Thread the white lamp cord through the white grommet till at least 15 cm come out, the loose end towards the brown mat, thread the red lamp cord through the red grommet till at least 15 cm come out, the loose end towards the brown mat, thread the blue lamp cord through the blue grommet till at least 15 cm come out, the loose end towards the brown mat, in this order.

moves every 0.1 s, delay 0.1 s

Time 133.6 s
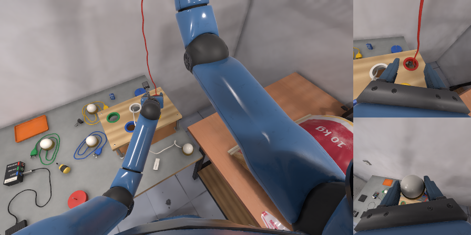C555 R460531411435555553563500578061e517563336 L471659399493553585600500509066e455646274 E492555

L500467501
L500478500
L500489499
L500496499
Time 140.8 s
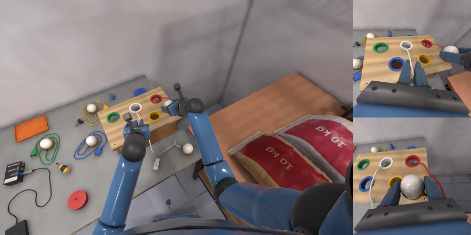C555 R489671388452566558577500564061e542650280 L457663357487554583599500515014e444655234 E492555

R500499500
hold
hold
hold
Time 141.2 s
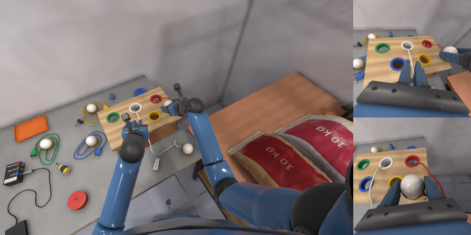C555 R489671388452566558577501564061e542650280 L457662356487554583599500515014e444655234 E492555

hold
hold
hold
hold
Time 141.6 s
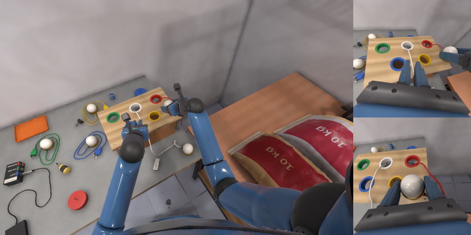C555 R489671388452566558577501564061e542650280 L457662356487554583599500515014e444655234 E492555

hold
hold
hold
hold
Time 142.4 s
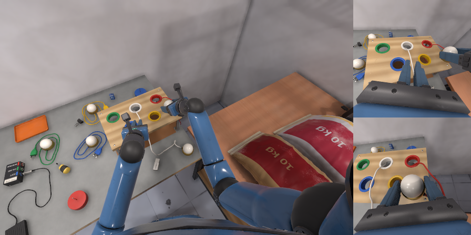C555 R489671388452566558577501564061e542650280 L457662356487554583599500515014e444655234 E492555

hold
hold
hold
hold
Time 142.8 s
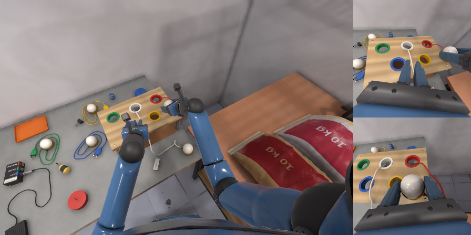C555 R489671388452566558577501564061e542650280 L457662356487554583599500515014e444655234 E492555

hold
hold
hold
hold
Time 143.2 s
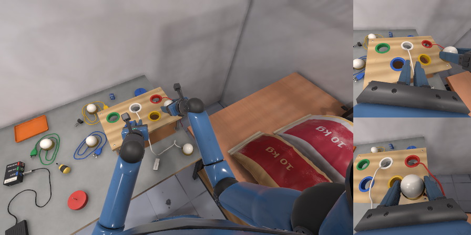C555 R489671388452566558577501564061e542650280 L457662356487554583599500515014e444655234 E492555

hold
hold
hold
hold
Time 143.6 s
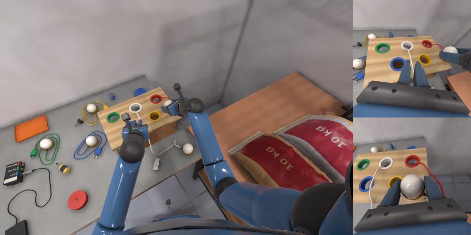C555 R489671388452566558577501564061e542650280 L457662356487554583599500515014e444655234 E492555

hold
hold
hold
hold
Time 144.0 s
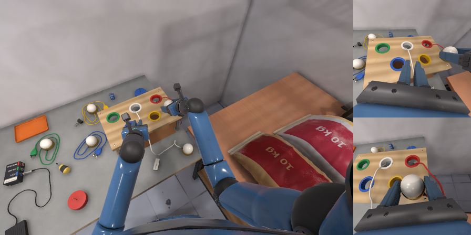C555 R489671388452566558577501564061e542650280 L457662356487554583599500515014e444655234 E492555

hold
hold
hold
hold
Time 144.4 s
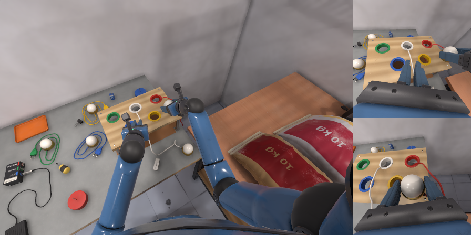C555 R489671388452566558577501564061e542650280 L457662356487554583599500515014e444655234 E492555

hold
hold
hold
hold
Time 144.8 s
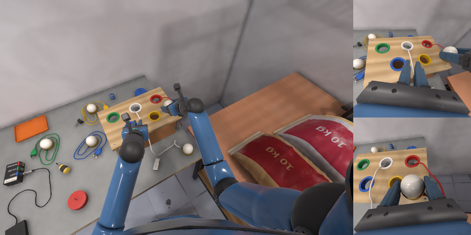C555 R489671388452566558577501564061e542650280 L457662356487554583599500515014e444655234 E492555

hold
hold
hold
hold
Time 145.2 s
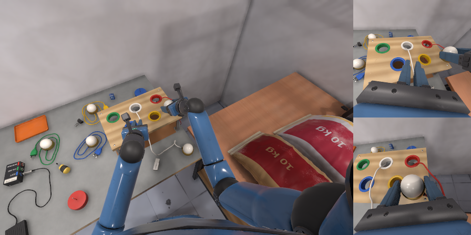C555 R489671388452566558577501564061e542650280 L457662356487554583599500515014e444655234 E492555

hold
hold
hold
hold
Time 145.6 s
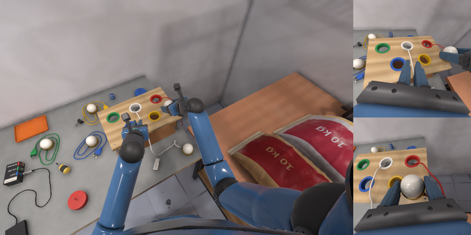C555 R489671388452566558577501564061e542650280 L457662356487554583599500515014e444655234 E492555

hold
hold
hold
hold
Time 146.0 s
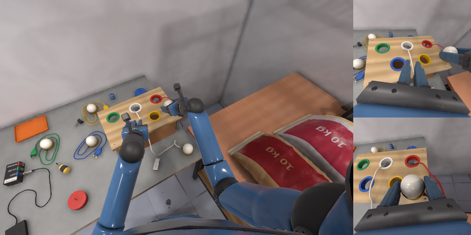C555 R489671388452566558577501564061e542650280 L457662356487554583599500515014e444655234 E492555

hold
hold
hold
hold
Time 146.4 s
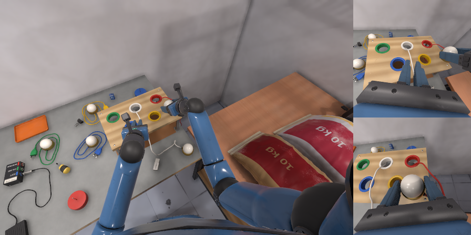C555 R489671388452566558577501564061e542650280 L457662356487554583599500515014e444655234 E492555

hold
hold
hold
hold
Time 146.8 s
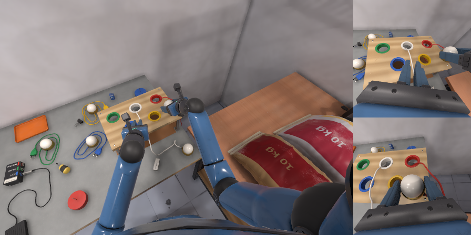C555 R489671388452566558577501564061e542650280 L457662356487554583599500515014e444655234 E492555

hold
hold
hold
hold
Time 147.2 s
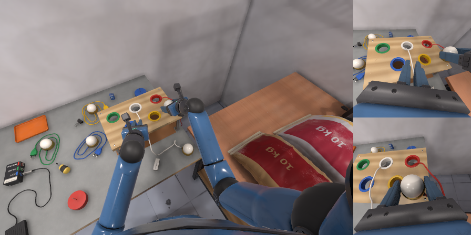C555 R489671388452566558577501564061e542650280 L457662356487554583599500515014e444655234 E492555

hold
R500507499501500500500
R500515499
R501520500
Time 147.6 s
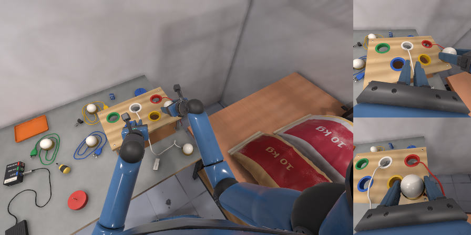C555 R489675388452566558577500564061e542650279 L457662356487554583599500515014e444655234 E492555

R501521500
R501518499
R500511499501500500500
R500505499
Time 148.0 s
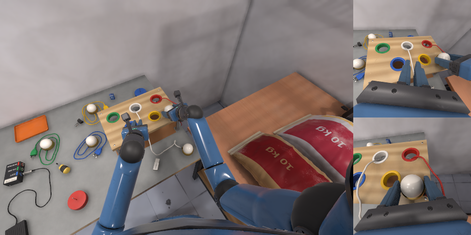C555 R489682388452566558577500564061e543651278 L457662356487554583599500515014e444655234 E492555

hold
hold
hold
hold
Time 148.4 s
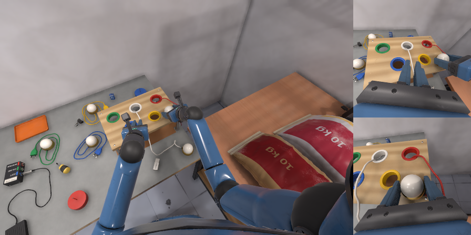C555 R489683388452565559577500564061e543651278 L457662356487554583599500515014e444655234 E492555

R500500500500500500519
hold
hold
hold
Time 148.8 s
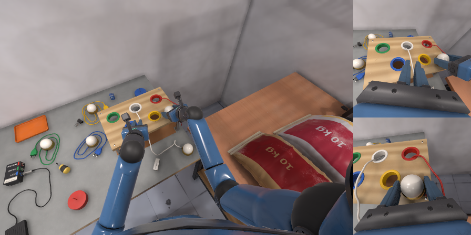C555 R489683388452565559577500564075e543651278 L457662356487554583599500515014e444655234 E492555

hold
hold
R501496498
R504489496
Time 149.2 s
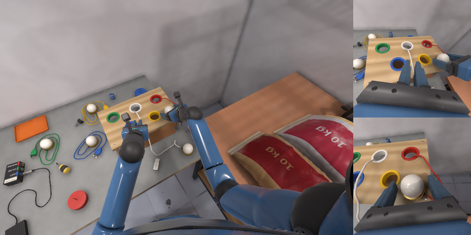C555 R489682388452565559577500564080e543651278 L457662356487554583599500515014e444655234 E492555

R508478492
R512466487499500500500
R521463483499500501500
R535467482501500501500
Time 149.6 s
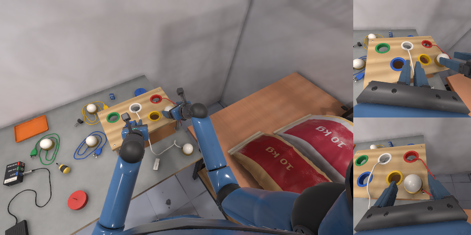C555 R495670383452565558577500563080e545652274 L457662356487554583599500515014e444655234 E492555

R543475482502500502500
R545481483502500502500 L500499500
R538486486502499501500
R526490490501499501500
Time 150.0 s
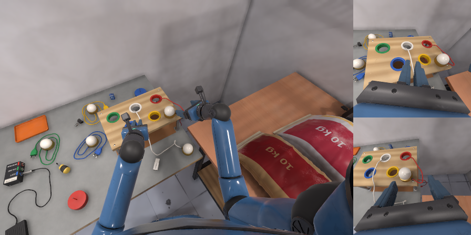C555 R513660375450562560577500564080e550654267 L457662356487554583599500515014e444655234 E492555

R515495495
R506498498
hold
hold
